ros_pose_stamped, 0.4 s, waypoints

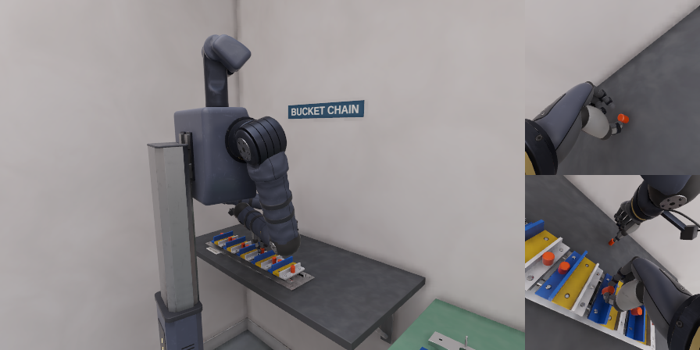R 299 174 73, 3 0 -100, 98 18 3, 5, tips 16 32 124, 16 59 125, 7 45 63, -10 43 56, -22 42 51. L 502 244 53, 3 1 -100, -98 -19 -3, 17, tips 15 -24 124, 15 -69 125, 7 -43 75, -10 -40 66, -21 -39 59. Base. Camera -322 -890 617, 50 85 -18, 86 -51 -2
right_pose: {position: {x: 0.2990, y: 0.1738, z: 0.0730}, orientation: {x: 0.639, y: 0.769, z: 0.009, w: 0.009}}
right_gripper: {position: 0.0051}
right_thumb: {thumb_x: 0.0160, thumb_y: 0.0323, thumb_z: 0.1241}
right_index: {index_x: 0.0160, index_y: 0.0595, index_z: 0.1252}
right_middle: {middle_x: 0.0067, middle_y: 0.0452, middle_z: 0.0630}
right_ring: {ring_x: -0.0105, ring_y: 0.0429, ring_z: 0.0559}
right_little: {little_x: -0.0222, little_y: 0.0421, little_z: 0.0507}
left_pose: {position: {x: 0.5018, y: 0.2445, z: 0.0530}, orientation: {x: -0.771, y: 0.637, z: -0.008, w: 0.013}}
left_gripper: {position: 0.0168}
left_thumb: {thumb_x: 0.0151, thumb_y: -0.0245, thumb_z: 0.1243}
left_index: {index_x: 0.0154, index_y: -0.0691, index_z: 0.1251}
left_middle: {middle_x: 0.0066, middle_y: -0.0435, middle_z: 0.0747}
left_ring: {ring_x: -0.0099, ring_y: -0.0402, ring_z: 0.0660}
left_little: {little_x: -0.0208, little_y: -0.0387, little_z: 0.0595}
base: {forward: 0.0000, left: 0.0000, turn_left: 0.000}

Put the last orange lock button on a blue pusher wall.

right_pose: {position: {x: 0.2980, y: 0.1721, z: 0.0650}, orientation: {x: 0.639, y: 0.769, z: 0.009, w: 0.009}}
right_gripper: {position: 0.0000}
right_thumb: {thumb_x: 0.0167, thumb_y: 0.0463, thumb_z: 0.1201}
right_index: {index_x: 0.0182, index_y: 0.0453, index_z: 0.1201}
right_middle: {middle_x: 0.0067, middle_y: 0.0453, middle_z: 0.0631}
right_ring: {ring_x: -0.0098, ring_y: 0.0423, ring_z: 0.0558}
right_little: {little_x: -0.0218, little_y: 0.0421, little_z: 0.0506}
left_pose: {position: {x: 0.5029, y: 0.2462, z: 0.0370}, orientation: {x: -0.771, y: 0.637, z: -0.008, w: 0.013}}
left_gripper: {position: 0.0167}
left_thumb: {thumb_x: 0.0152, thumb_y: -0.0246, thumb_z: 0.1241}
left_index: {index_x: 0.0151, index_y: -0.0687, index_z: 0.1254}
left_middle: {middle_x: 0.0065, middle_y: -0.0435, middle_z: 0.0747}
left_ring: {ring_x: -0.0099, ring_y: -0.0403, ring_z: 0.0667}
left_little: {little_x: -0.0212, little_y: -0.0388, little_z: 0.0594}
base: {forward: 0.0002, left: 0.0000, turn_left: 0.000}
